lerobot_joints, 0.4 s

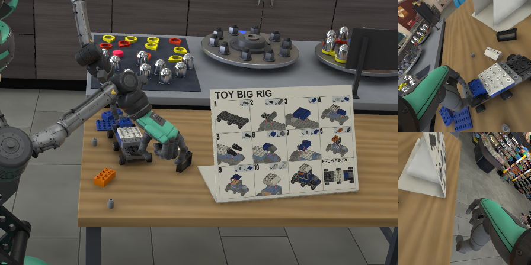R joints 33 44 -37 115 20 -89 61, 502 -222 144, 1 0 -100, 94 -35 1, 39, tips 15 10 115, 15 84 116, 6 43 74, -10 41 66, -21 39 59. L joints 95 52 -125 126 28 -68 109, 418 165 76, 0 -1 -100, -98 -20 0, 15, tips 16 -26 124, 15 -67 125, 6 -45 63, -10 -42 56, -22 -42 51. Torso joints 305. Base. Camera 350 -1650 969, 15 88 -46, 99 -12 8
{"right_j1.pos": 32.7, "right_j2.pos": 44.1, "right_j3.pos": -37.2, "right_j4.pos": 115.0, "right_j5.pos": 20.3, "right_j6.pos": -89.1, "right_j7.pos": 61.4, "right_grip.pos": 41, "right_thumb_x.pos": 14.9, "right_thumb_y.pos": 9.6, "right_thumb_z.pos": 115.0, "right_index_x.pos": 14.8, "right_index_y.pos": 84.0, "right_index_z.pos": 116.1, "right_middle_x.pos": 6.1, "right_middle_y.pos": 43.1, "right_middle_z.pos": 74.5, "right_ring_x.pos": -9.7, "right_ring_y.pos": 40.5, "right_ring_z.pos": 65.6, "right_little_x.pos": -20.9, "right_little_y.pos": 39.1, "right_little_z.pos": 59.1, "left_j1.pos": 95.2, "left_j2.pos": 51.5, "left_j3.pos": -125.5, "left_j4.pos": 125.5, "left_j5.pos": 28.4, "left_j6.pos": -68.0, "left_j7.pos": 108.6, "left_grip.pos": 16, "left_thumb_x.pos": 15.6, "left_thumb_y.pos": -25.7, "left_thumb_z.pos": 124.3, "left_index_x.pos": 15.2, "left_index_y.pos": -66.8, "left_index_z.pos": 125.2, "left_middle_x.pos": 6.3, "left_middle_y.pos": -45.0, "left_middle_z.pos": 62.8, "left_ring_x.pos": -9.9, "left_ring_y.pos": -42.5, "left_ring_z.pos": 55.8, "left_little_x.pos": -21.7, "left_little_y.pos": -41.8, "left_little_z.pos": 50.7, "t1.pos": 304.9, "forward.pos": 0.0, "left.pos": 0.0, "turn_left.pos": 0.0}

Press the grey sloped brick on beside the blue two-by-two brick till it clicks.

{"right_j1.pos": 32.7, "right_j2.pos": 44.2, "right_j3.pos": -37.3, "right_j4.pos": 115.0, "right_j5.pos": 20.2, "right_j6.pos": -89.1, "right_j7.pos": 61.5, "right_grip.pos": 41, "right_thumb_x.pos": 14.9, "right_thumb_y.pos": 9.6, "right_thumb_z.pos": 115.0, "right_index_x.pos": 15.5, "right_index_y.pos": 83.5, "right_index_z.pos": 117.0, "right_middle_x.pos": 6.1, "right_middle_y.pos": 43.1, "right_middle_z.pos": 74.6, "right_ring_x.pos": -9.7, "right_ring_y.pos": 40.6, "right_ring_z.pos": 65.0, "right_little_x.pos": -21.5, "right_little_y.pos": 39.2, "right_little_z.pos": 58.4, "left_j1.pos": 94.8, "left_j2.pos": 50.9, "left_j3.pos": -125.4, "left_j4.pos": 124.7, "left_j5.pos": 28.7, "left_j6.pos": -67.7, "left_j7.pos": 108.1, "left_grip.pos": 0, "left_thumb_x.pos": 17.2, "left_thumb_y.pos": -41.7, "left_thumb_z.pos": 120.2, "left_index_x.pos": 17.7, "left_index_y.pos": -51.2, "left_index_z.pos": 120.4, "left_middle_x.pos": 6.3, "left_middle_y.pos": -44.5, "left_middle_z.pos": 63.4, "left_ring_x.pos": -10.0, "left_ring_y.pos": -42.4, "left_ring_z.pos": 55.9, "left_little_x.pos": -21.1, "left_little_y.pos": -41.4, "left_little_z.pos": 51.0, "t1.pos": 304.8, "forward.pos": 0.1, "left.pos": -0.1, "turn_left.pos": 0.0}
